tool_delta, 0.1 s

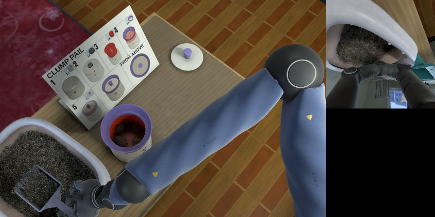R -295 991 109, -68 74 0, 0 0 -100, 0, tips 0 -2 164, 15 -24 121, -15 33 179. Base. Camera 1173, 0 92 40, 100 0 0

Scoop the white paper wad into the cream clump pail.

R508490491498502502500t500504498i500500501m500485496 B500501502
